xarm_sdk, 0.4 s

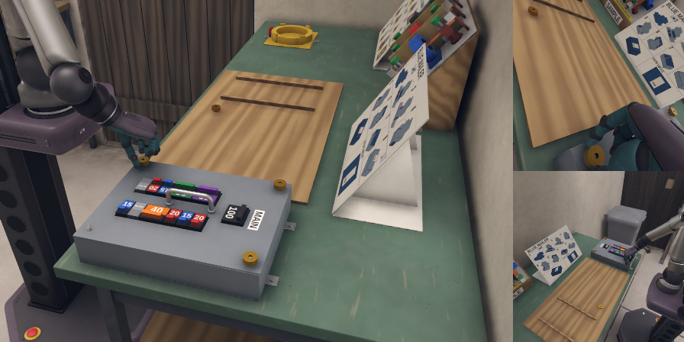R 365 -118 89, 0 0 -100, 77 64 0, 5, tips 5 31 125, 27 58 125, 7 45 70, -10 42 62, -21 41 56. Base. Camera 844 -919 672, -21 80 -56, 96 26 1
arm.set_servo_cartesian([365.0, -117.9, 88.6, -179.8, 0.0, 129.6])
arm.set_gripper_position(44)
arm.move_thumb(4.9, 31.4, 124.8)
arm.move_index(26.8, 57.9, 125.0)
arm.move_middle(6.6, 44.8, 69.9)
arm.move_ring(-10.1, 42.2, 61.8)
arm.move_little(-21.4, 40.5, 55.5)
base.move(0.0, 0.0, 0.0)

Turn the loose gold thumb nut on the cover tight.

arm.set_servo_cartesian([364.2, -117.1, 88.0, -179.8, 0.0, 129.6])
arm.set_gripper_position(0)
arm.move_thumb(20.3, 48.1, 118.2)
arm.move_index(18.5, 45.4, 118.7)
arm.move_middle(6.6, 44.7, 69.9)
arm.move_ring(-10.2, 42.2, 62.0)
arm.move_little(-21.4, 40.6, 55.1)
base.move(-0.1, 0.0, 0.0)
